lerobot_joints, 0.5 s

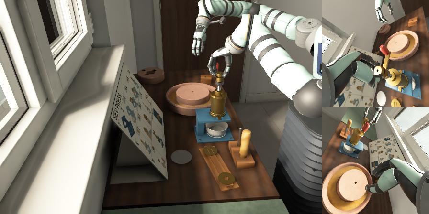R joints 83 84 -55 93 138 -79 -5, 553 -291 251, 0 0 -100, 57 82 0, 35, tips 13 16 105, 17 63 106, 3 63 105. L joints 95 44 -50 101 104 -96 62, 527 3 269, 0 1 -100, -73 69 1, 19, tips 13 -24 104, 18 -57 106, 3 -54 105. Torso joints 182. Base. Camera 745 856 661, 0 -86 -52, -100 3 -5
{"right_j1.pos": 83.2, "right_j2.pos": 84.3, "right_j3.pos": -54.9, "right_j4.pos": 92.6, "right_j5.pos": 137.9, "right_j6.pos": -79.4, "right_j7.pos": -4.8, "right_grip.pos": 43, "right_thumb_x.pos": 12.7, "right_thumb_y.pos": 15.7, "right_thumb_z.pos": 104.6, "right_index_x.pos": 17.5, "right_index_y.pos": 63.1, "right_index_z.pos": 105.8, "right_middle_x.pos": 3.5, "right_middle_y.pos": 62.5, "right_middle_z.pos": 105.4, "left_j1.pos": 95.0, "left_j2.pos": 44.2, "left_j3.pos": -50.3, "left_j4.pos": 101.3, "left_j5.pos": 104.4, "left_j6.pos": -96.1, "left_j7.pos": 61.9, "left_grip.pos": 23, "left_thumb_x.pos": 13.3, "left_thumb_y.pos": -24.2, "left_thumb_z.pos": 104.1, "left_index_x.pos": 18.1, "left_index_y.pos": -57.3, "left_index_z.pos": 105.5, "left_middle_x.pos": 3.2, "left_middle_y.pos": -54.0, "left_middle_z.pos": 104.6, "t1.pos": 182.1, "forward.pos": 0.0, "left.pos": 0.0, "turn_left.pos": 0.0}

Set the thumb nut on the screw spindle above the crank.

{"right_j1.pos": 83.4, "right_j2.pos": 84.4, "right_j3.pos": -54.9, "right_j4.pos": 92.6, "right_j5.pos": 138.0, "right_j6.pos": -79.6, "right_j7.pos": -4.6, "right_grip.pos": 43, "right_thumb_x.pos": 12.9, "right_thumb_y.pos": 15.3, "right_thumb_z.pos": 104.2, "right_index_x.pos": 17.5, "right_index_y.pos": 63.9, "right_index_z.pos": 105.4, "right_middle_x.pos": 3.5, "right_middle_y.pos": 62.9, "right_middle_z.pos": 105.1, "left_j1.pos": 92.8, "left_j2.pos": 33.0, "left_j3.pos": -39.9, "left_j4.pos": 74.0, "left_j5.pos": 139.9, "left_j6.pos": -112.9, "left_j7.pos": -4.7, "left_grip.pos": 5, "left_thumb_x.pos": 13.5, "left_thumb_y.pos": -35.7, "left_thumb_z.pos": 101.0, "left_index_x.pos": 17.1, "left_index_y.pos": -46.7, "left_index_z.pos": 102.5, "left_middle_x.pos": 3.5, "left_middle_y.pos": -51.2, "left_middle_z.pos": 103.7, "t1.pos": 181.0, "forward.pos": 0.0, "left.pos": 0.1, "turn_left.pos": 0.0}
